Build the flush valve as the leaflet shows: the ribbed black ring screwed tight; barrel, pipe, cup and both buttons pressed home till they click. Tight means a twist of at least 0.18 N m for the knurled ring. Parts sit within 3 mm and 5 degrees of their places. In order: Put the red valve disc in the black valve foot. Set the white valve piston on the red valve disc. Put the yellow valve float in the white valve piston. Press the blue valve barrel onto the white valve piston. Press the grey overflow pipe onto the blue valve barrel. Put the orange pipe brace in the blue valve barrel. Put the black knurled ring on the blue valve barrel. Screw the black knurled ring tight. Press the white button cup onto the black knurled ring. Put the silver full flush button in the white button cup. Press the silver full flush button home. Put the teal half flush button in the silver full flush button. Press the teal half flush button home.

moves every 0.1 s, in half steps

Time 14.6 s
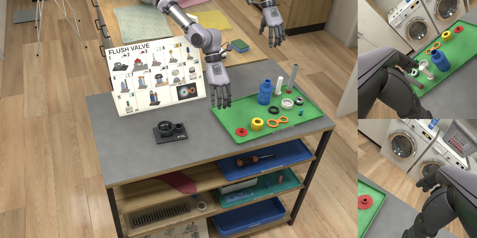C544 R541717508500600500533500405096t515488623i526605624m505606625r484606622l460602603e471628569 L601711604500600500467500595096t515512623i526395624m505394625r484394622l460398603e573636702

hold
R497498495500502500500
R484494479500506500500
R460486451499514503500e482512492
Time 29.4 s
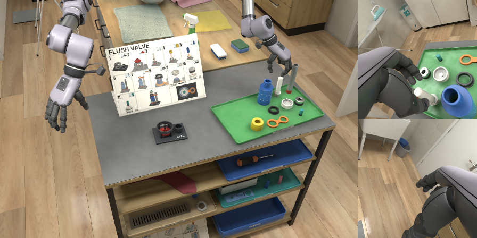C544 R417692449500600500449500414096t515488623i526605624m505606625r484606622l460602603e407640551 L611731568499600499406500534036t515478624i523428626m505427625r489460566l473462559e569639644

L537510518501480497500
L514504508
hold
hold
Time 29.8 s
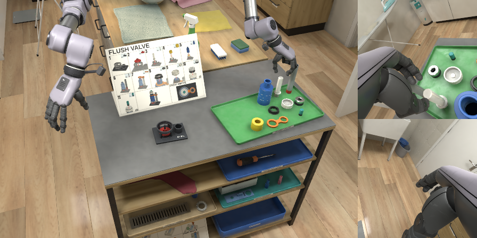C544 R417692449500600500449500414096t515488623i526605624m505606625r484606622l460602603e407640551 L616732570500600499403500526036t515478624i523428626m505427625r489460566l473462559e569640642

L503528501502500499500i500502500m500502500
L504554503i500501500m500501500
L498550501t500495499i500503499m500503499r500500499
L500532500t500500501i500502500m500501500r500500501
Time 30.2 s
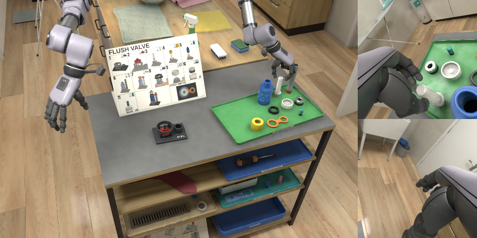C544 R416692449500600500449500414096t515488623i526605624m505606625r484606622l460602603e407640551 L616741571500600500403500526033t515478624i523429625m505429625r489460566l473462559e564647639

L502516499t500497501i500505500m500504500r500500501
Lt500495501m500504501
L500502500t500495500i500505500m500505500
Lt500494500i500505500m500505500r500500499
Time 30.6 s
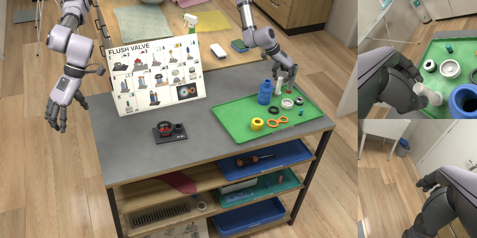C544 R417692449500600500449500414096t515488623i526605624m505606625r484606622l460602603e407640551 L616743570501600500403501526024t515473625i522434625m505433625r489460567l473462559e562648638

L500500500t500497499i500501499m500502499
Lt501490497i500504498m500504498r500500498l500500499
L500496500t500500499i500501500m500502500r500500501l500500501
L500476500t500502501i500498501m500503501r500500501
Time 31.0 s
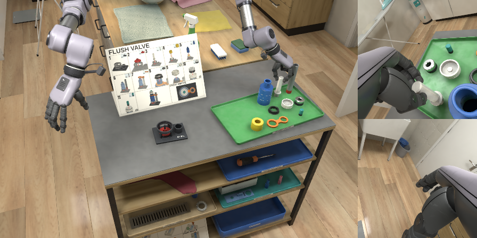C544 R417692449500600500449500414096t515488623i526605624m505606625r484606622l460602603e407640551 L616743570501600500403501526017t515468623i522436625m505437624r489460565l473462559e562648638

L502452499t500499500i500499500m500499500r500500501l500500501
L502424499500498500500t501489497i500504498m500503498r500500498l500500498
L497404495501494502500t502480493i499510497m500507496r500500497
L489398483501484502500t502481494i499510498m500509497r500500497l500500497
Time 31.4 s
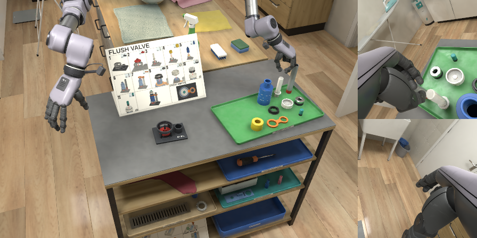C544 R416693450500600500449500414096t515488623i526605624m505606625r484606622l460602603e407640551 L616727570501600500403501524005t516461621i522439624m505441623r489460565l473462558e573635643

L478398471501472502500t499507503i500497502m500498502r500500501l500500501
L460414456501464502500t498510505i500497502m500498503
L448434446503466501500t499508504i500500501m500499503
L441456446500484500500t500500501i500504500m500503501r500500501
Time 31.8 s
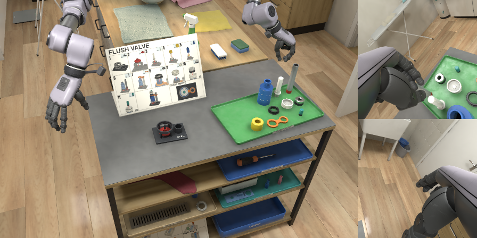C544 R417693449500600500449500414096t515488623i526605624m505606625r484606622l460602603e407640551 L609709561500600500400500501007t515464624i522440625m505442625r489460565l473462559e582625637

L465482469t500497500i500504500m500504500
Lt500496500i500504500m500505500
Li500504500m500505500
L499500498t500497500i500504500m500504500
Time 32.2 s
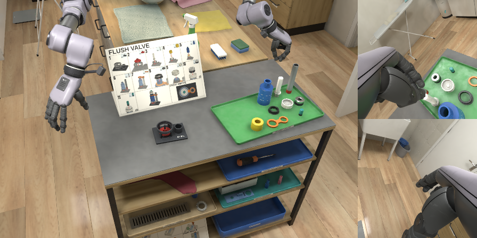C544 R417692449500600500449500414096t515488623i526605624m505606625r484606622l460602603e407640551 L604706558501600500400501500000t515460624i521445625m505447625r489460566l473462559e579630636

Lt500497500i500504500
Lt500495498i500502499m500503498
Lt501487495i499506497m500507496r500500497l500500498
L507514508500504500500t501492497i500503498m500503498r500500498
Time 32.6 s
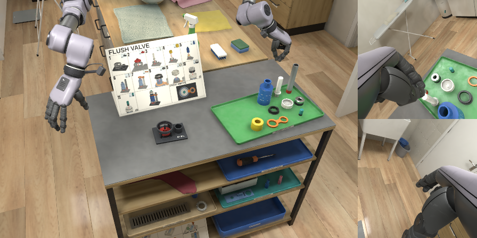C544 R417692449500600500449500414096t515488623i526605624m505606625r484606622l460602603e407640551 L604706557501600500400501500000t515457623i521447625m505450624r489460565l473462559e579631636

L518534520500512500500t500505500i501493501m500492501r500500499l500500499
L529558532500518500500t500518501i501487501m500482501r500500502l500500501
L537574539500520500500t500522501i502482500l500500502
L539584543498522501500t500517501i501486500m500485500
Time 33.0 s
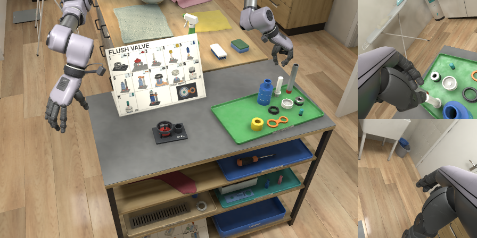C544 R417692449500600500449500414096t515488623i526605624m505606625r484606622l460602603e407640551 L610718563500600501401500512020t515470624i522436625m505436625r489460565l473462559e576633640

L539588543498522501500
L529570532500518500500m500495500
L515540515499512498500
L507518505
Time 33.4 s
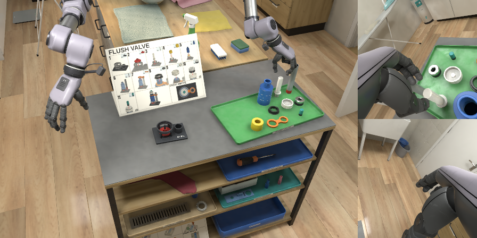C544 R416692449500600500449500414096t515488623i526605624m505606625r484606622l460602603e407640551 L616732570500600500403500525036t515479624i523428625m505428625r489460566l473462560e570640642

hold
L500500500500500500500
hold
L500500500t500499500
L501516502t500498500
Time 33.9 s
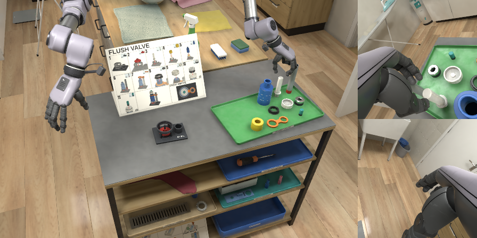C544 R417692449500600500449500414096t515488623i526605624m505606625r484606622l460602603e407640551 L616733570500600500403500526036t515479624i523428625m505428625r489460566l473462560e569640642

L503542501t500493499i500503500m500502500r500500499l500500499
L500548500t500498500i500502500m500501500r500500501l500501500
L500536500t500499500i500501500r500500501l500500501
L503520501t501494499i500503499m500503499r500500499l500500499
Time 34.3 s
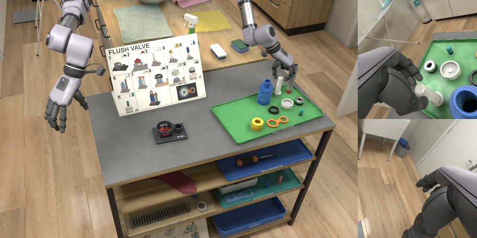C544 R416692449500600500449500414096t515488623i526605624m505606625r484606622l460602603e407640551 L616741570500600500403500526030t515475624i523430625m505429625r489460566l473463560e563647638

L500510500t500499500i500502500m500501500r500500499l500499500
Lt500497500i500504500m500504500r500499500
L500500500t500498501i500503501m500503501r500500501
Li500504500m500504500
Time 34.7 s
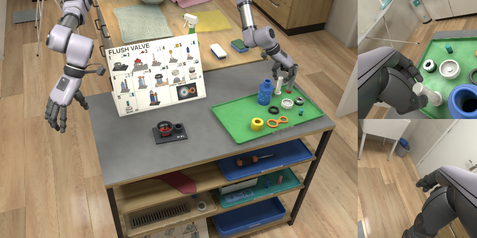C544 R417692449500600500449500414096t515488623i526605624m505606625r484606622l460602603e407640551 L616743570500600500403500526024t515472624i522433625m505432625r489460566l473462559e562648638

Lt500497500i500505500m500505500
Lt500499500i500502500m500501500
Lt500491498i500505499m500504499r500500498l500500499
Lt501484494i499508497m500506497r500500497l500500497
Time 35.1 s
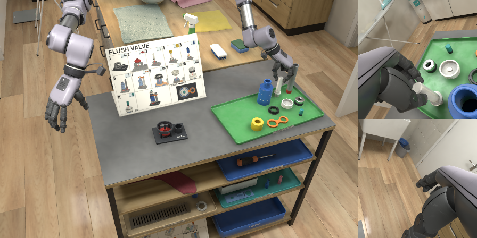C544 R417692449500600500449500414096t515488623i526605624m505606625r484606622l460602603e407640551 L616743570500600500403500526018t515469624i522436626m505436625r489460566l473462559e562648638

L499500498t501490497i500505498m500504498
Lt501491498i499507498m500504499r500500497
Lt502490497i499508498r500500497l500500498
Lt502488497m500505499l500500498
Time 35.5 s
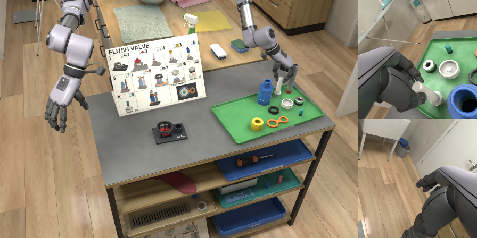C544 R417692449500600500449500414096t515488623i526605624m505606625r484606622l460602603e407640551 L616743570500600500403500526015t515467624i522437625m505438624r489460562l473462556e562648638

Lt502489497m500504499r500500497l500500498
L500494500l500500498
L500476500t502487496i499509498m500504498r500499497l500499498
L502450499t502486496m500505498l500499498
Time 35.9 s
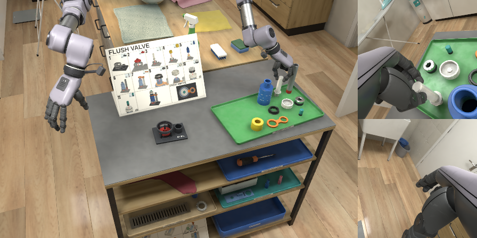C544 R416692449500600500449500414096t515488623i526605624m505606625r484606622l460602603e407640551 L616741570500600500403500526014t515467624i522437625m505438625r489460559l473462554e564647639

L501422497i499509497r500499498l500499498
L498404492500496500500t502485495i499510497r500499498l500499498
L493402479500488500500t502483494i499511496m500507497
L483406461501482502500t502481493i499512496r500499499l500499499
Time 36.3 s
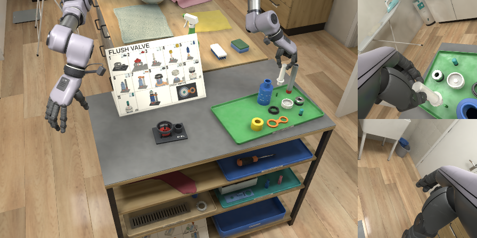C544 R417693450500600500449500414096t515488623i526605624m505606625r484606622l460602603e407640551 L616721568501600500402501522014t515467624i522437625m505438624r488458556l472460551e578630642

L471420443501476502500t502480493m500508497r500499499
L458436432501476502500
L439452422501496502500t503481493
L427466417500520500500
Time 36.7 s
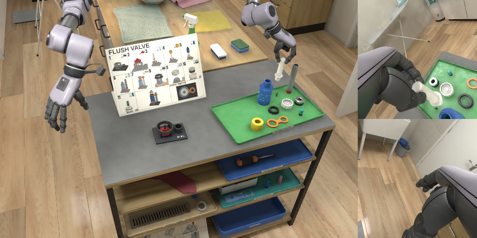C544 R417692449500600500449500414096t515488623i526605624m505606625r484606622l460602603e407640551 L607707554500600500400500510014t515466624i522437625m505438624r488457555l472460551e580630635

L416482421499536498500
L407494425500546500500
L399500427500556500500
L397504431499562498500t503484495i499511497m500506498
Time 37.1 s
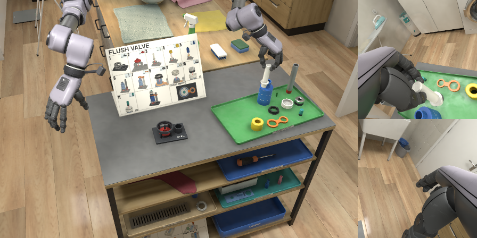C544 R416692449500600500449500414096t515488623i526605624m505606625r484606622l460602603e407640551 L587704537500600500409500542013t515466624i522437625m505438624r488457555l472460551e564649630

L391510438499566498500t502486496i499510497m500505498
L391514446498568501500t503484494i499511496m500506497
L387516447498574501500t503481494i499512496m500507497
L388518454498576501500t503480493
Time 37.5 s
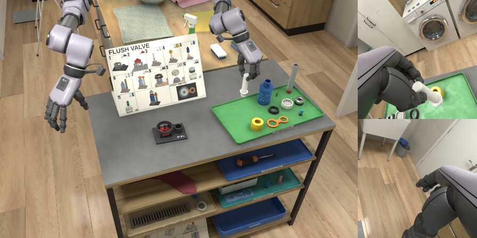C544 R417692450500600500449500414096t515488623i526605624m505606625r484606622l460602603e407640551 L563707525501600500441501581014t515467624i522437625m505439624r488457555l472460551e545661627

L385520456498578501500i499512496m500507497
L385522460498578501500
L385524464498578501500
L383524468499582503500
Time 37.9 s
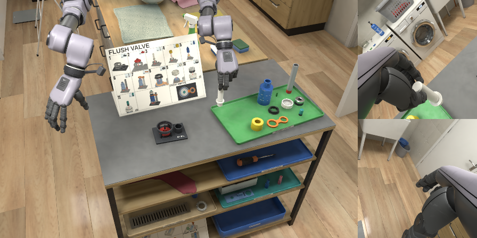C544 R417692449500600500449500414096t515488623i526605624m505606625r484606622l460602603e407640551 L538711516501600498496502600013t516467624i522437625m505439624r488457555l472460551e530667621

L384524472499582503500
L381526474499584503500
L382526475499584503500
L387528480501584502500
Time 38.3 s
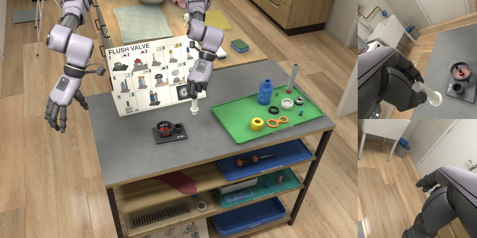C544 R416692450500600500449500414096t515488623i526605624m505606625r484606622l460602603e407640551 L513717510500600498555502584013t516467624i522437625m505439624r488457555l472460551e518669609

L388528483502584504500
L395530487502580504500
L413530490501568502500
L436528496501550502500
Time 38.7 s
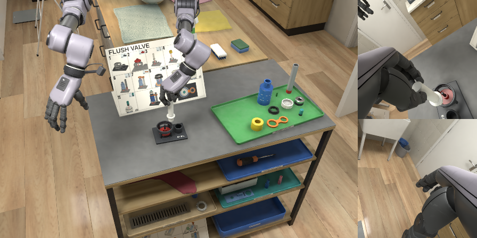C544 R416692449500600500449500414096t515488623i526605624m505606625r484606622l460602603e407640551 L491723506498600498592502540013t516467624i522437625m505439624r488457555l472460551e506667593

L468518499501526502500
hold
Lt502484494i499511496m500505498
Lt501487496i499510497m500504499
